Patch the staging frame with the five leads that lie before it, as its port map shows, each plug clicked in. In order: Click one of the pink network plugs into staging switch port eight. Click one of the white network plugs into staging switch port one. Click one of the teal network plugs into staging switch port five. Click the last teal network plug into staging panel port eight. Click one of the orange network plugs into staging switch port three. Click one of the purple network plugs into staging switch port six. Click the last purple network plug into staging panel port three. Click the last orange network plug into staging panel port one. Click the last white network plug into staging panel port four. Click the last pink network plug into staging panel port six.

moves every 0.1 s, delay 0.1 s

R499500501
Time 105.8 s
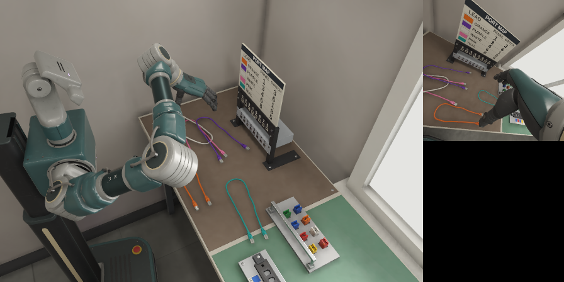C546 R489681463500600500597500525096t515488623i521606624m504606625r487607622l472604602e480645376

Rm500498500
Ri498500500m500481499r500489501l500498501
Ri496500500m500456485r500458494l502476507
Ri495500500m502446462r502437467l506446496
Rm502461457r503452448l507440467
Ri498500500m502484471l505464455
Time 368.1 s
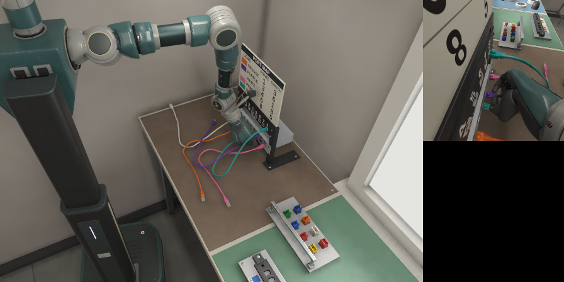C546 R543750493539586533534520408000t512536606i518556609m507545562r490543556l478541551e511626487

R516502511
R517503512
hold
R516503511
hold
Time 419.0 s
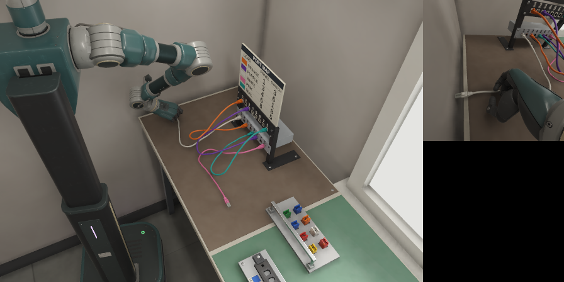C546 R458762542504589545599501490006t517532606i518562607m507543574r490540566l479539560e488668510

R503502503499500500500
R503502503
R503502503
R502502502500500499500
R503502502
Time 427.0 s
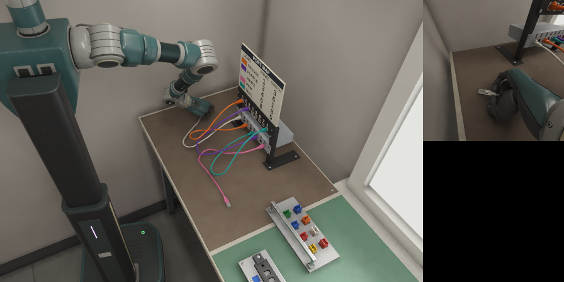C546 R494768557517585551596497472001t518535606i521557609m507544568r490540561l479540555e493664506

R499501499t501512494i500487492m500500497r500501497l500501498
Rt501514492i500485490m500500497l500501498
Rt502517490i500483488m500501498
Rt502519489i502481487r500501499l500501499
R499501498t503521487i505480485m500501499
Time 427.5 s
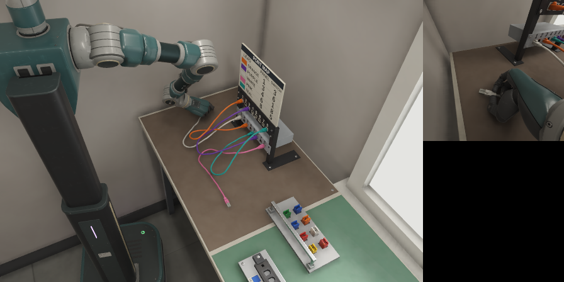C546 R494768557518584551596497472000t517535606i519557608m507544564r490541557l478541552e493664506

Rr500501499
Rr499501499
Rr499501499
hold
hold
R499499498
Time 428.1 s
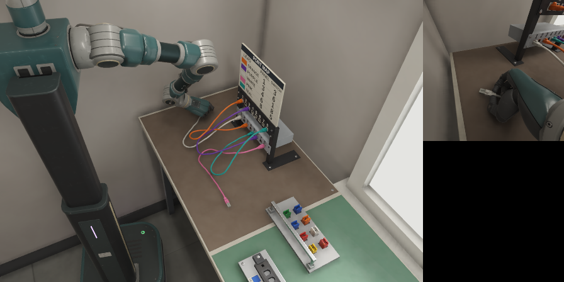C546 R494768557518584551596497472001t517535606i518557608m507545563r490542556l478542551e493664506

R499496498
R499490498
R500485499500501500500t502516490i504483489r500501499l500500499
R502478496501504500500t501512493i503487492m500501499
R506472493502507500500t501510494i502489493
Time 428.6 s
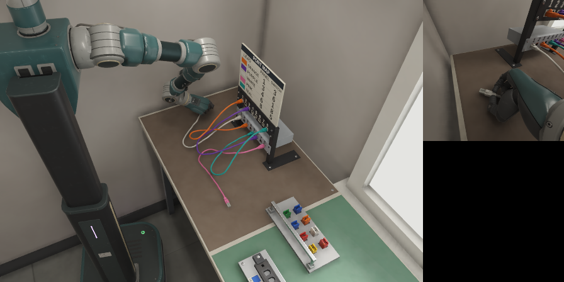C546 R494764557518585550596497471001t518535606i518557609m507545563r490543556l478542551e495662506

R509468489502511499500
R511465487503514498500
R511464486503515498500t501511494i503488492m500499501
R511464485504515498500t501513492i503486490
R510465484504514497500t502516491i504484489
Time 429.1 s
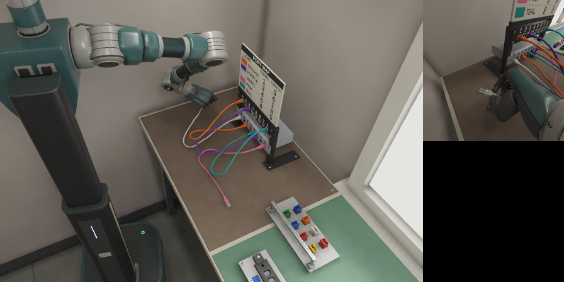C546 R501744550532581549586497449001t517535606i518557609m507545562r490543555l478542550e502651500

R509465482505512496500t502518489i504482487
R508465480505511496500t503520487i505480485
R508465479505510496500t503521486i505479484
R507466478505509495500
R506466478505509495500
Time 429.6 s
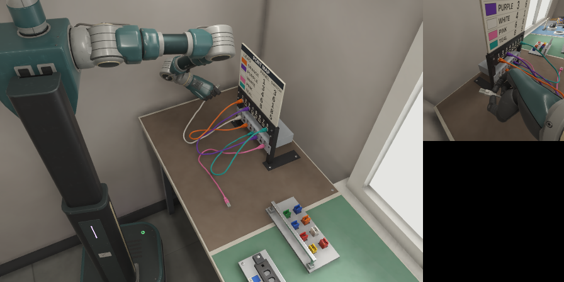C546 R506728542545575548575497434000t517535606i518557609m507545563r490543555l478542550e507643495

R506466478505509495500
R507467477505509495500
R509472474504508495500
R512477470503507496500t503520487
R515484466502506497500t502516490i504483488m500500499
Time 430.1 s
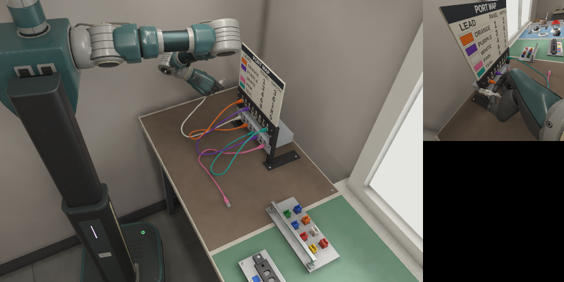C546 R511710528559566546564497423000t517535607i518557609m507545563r490543555l478542550e511632485

R517491463501505499500t501512493i503487491m500501499r500501499
R517497463500504500500t501510495i503489493
R517499462499503500500r500500501
R517502463498502502500r500500501e501480478
R517504463497502504500
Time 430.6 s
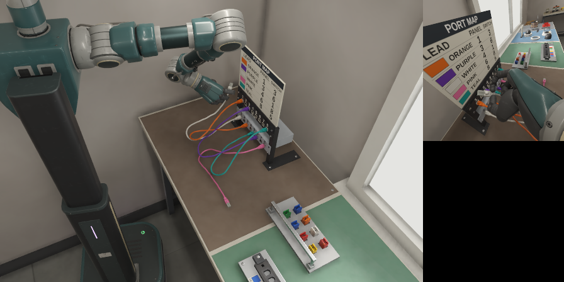C546 R520708511563565543559496419000t517536607i526553607m507546562r490544555l478542550e513623476

R514509469494501508500t503511494i495492495m500499501
R510513477491499512500i495491495
R505517486490498515500t504512493i495490494
R502518492489497515500t505514491i497488492
R503519496489497514500t504512492i500488492
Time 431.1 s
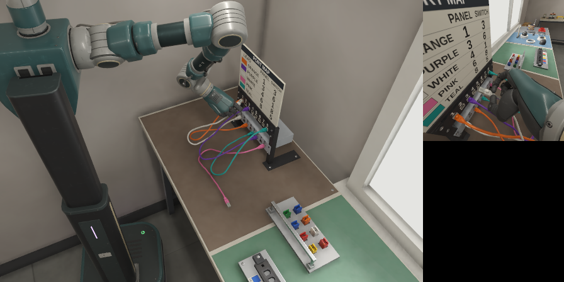C546 R525715499549581533560497420000t517536607i520555609m507545563r490544556l478542550e512613468

R505519498490497513500t503511494i501490494
R509518501493498510500
R513516504496499505500i502491494
R512512505
R508508505
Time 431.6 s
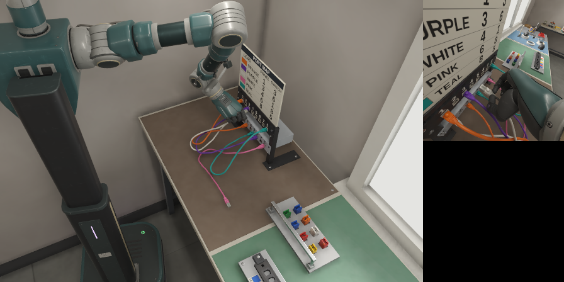C546 R530725499533591523563496423000t519536607i519555609m507545563r490544556l478542550e512614469

R505504503t500511494
R502502501
R501501500
hold
hold
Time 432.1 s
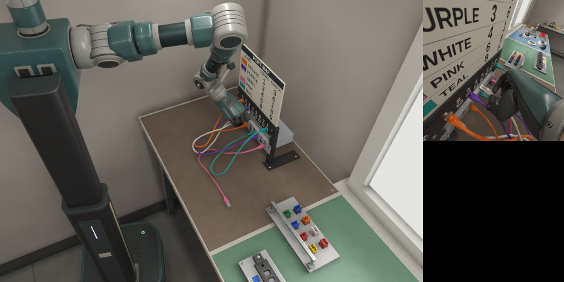C546 R532727500533591523563496423000t519536607i519555609m507545563r490544556l478542550e513616471

hold
hold
R500500500499497502500
R501500500497495504500
R502500499496493505500
R502501499496492505500t500511494i502489493
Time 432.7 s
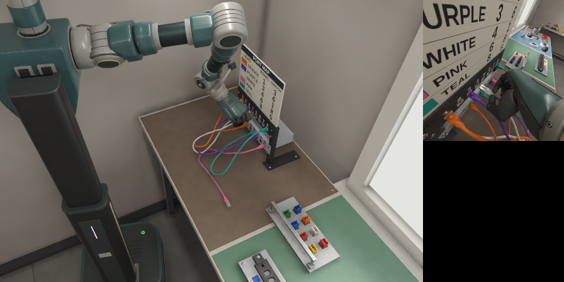C546 R533727500528594521568496427000t519536607i519555609m507545563r490544556l478542550e512615470

R502501499497494504500
R502500500498496503500
R501500500499497502500
R500500500499498501500
hold
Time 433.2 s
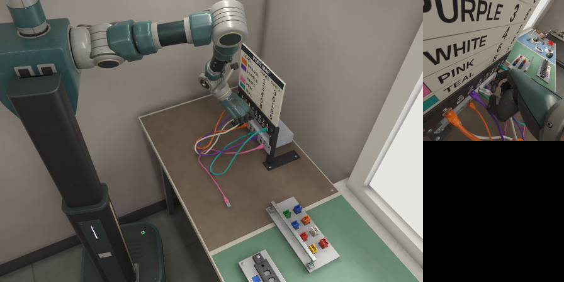C546 R533728500521596520574498432000t518536606i523554609m507545563r490544556l478542550e512613469

hold
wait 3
R493496496
R487491494
R483484495503502498500
R482479498507505496500
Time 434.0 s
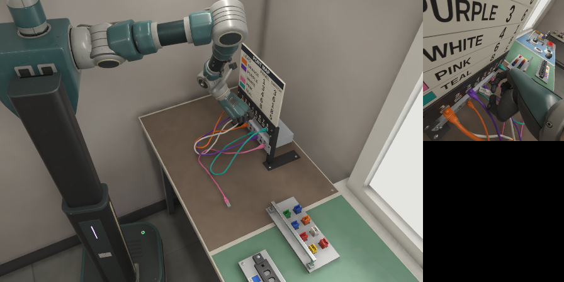C546 R531727499521596520574497433000t518536606i523554609m507545563r490544556l478542550e512612468

R483476504511508494500
R486476510513509493500e499498490
R484481521512507493500
R481486529509505494500
R479493535505501496500t501512494i498489493
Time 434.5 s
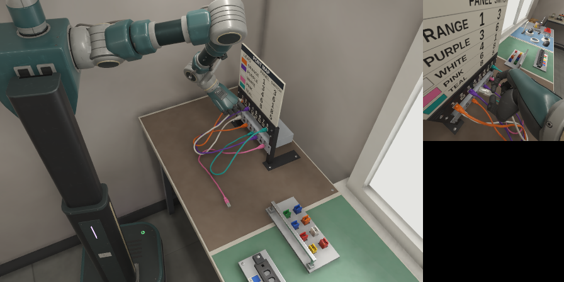C546 R524715503534588533565504424000t518536606i523554609m507545563r490544556l478542550e512609464

R479499538502498498500t501511494i498490493
R480504538500497499500
R480506537500496500500
R481511535500495501500
R483518532499495501500
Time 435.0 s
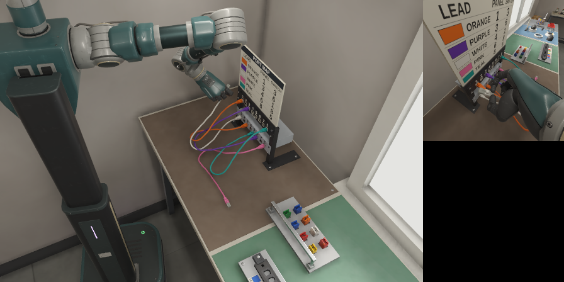C546 R513715524536585538568505426000t518536607i524554609m507545563r490544556l478542550e513623477

R485525527498495502500
R487530523497494502500
R488533521497494502500
R489534520497494502500t501512494i497489493
R489534519496494502500t501511494i497490493
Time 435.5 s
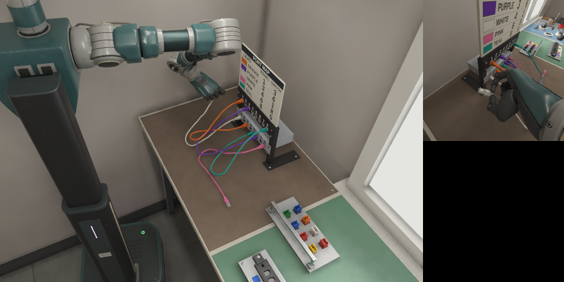C546 R506729536530588537573504432000t518536607i524554609m507545563r490544556l478542550e510635488

R489534518496494502500t501513493i498488492
R489535517497495502500t501512493
R489535516497495502500t502513493
R489535512497494502500t503515491i502485489e486522518
R490534509497494502500t504517490i503483488
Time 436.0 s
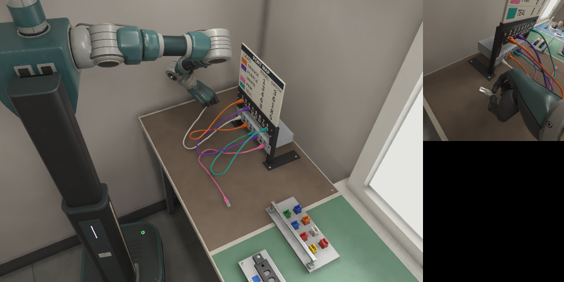C546 R501748546523591534579502439000t516536606i519555609m507545563r490544556l478542550e504649498

R492529506498495501500t504519488i504481486
R493524503498496501500t504521487i504480484
R495517502499497501500t504520487
R497511501t504516491i503484488m500501499r500500499
R498506500500499500500t503511494i502488491
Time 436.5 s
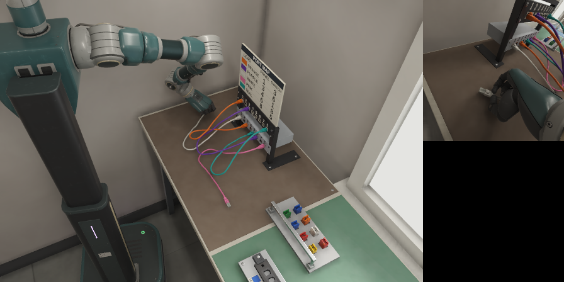C546 R497762549518593531584502446000t516536606i519555609m507545563r490544556l478542550e498658504

R498503499t503510495i502488492
R498501499
R499500499m500499501
hold
hold
